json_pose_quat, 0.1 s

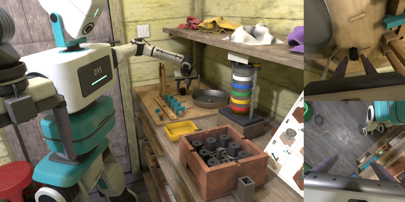R 240 -400 1137, 0 0 -100, 34 94 0, 128. L 307 709 896, -22 55 -81, -93 -37 0, 53. Base. Camera 557 -632 1403, -30 87 -40, 95 30 -7
{"right": {"position": [0.240, -0.400, 1.137], "rotation": [0.001, -0.173, -0.985, -0.001], "gripper": 0.128}, "left": {"position": [0.307, 0.709, 0.896], "rotation": [0.173, -0.788, 0.532, 0.256], "gripper": 0.053}, "base": [0.000, 0.000, 0.000]}

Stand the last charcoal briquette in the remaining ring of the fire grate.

{"left": {"rotation": [0.173, -0.788, 0.532, 0.255], "gripper": 0.022}}
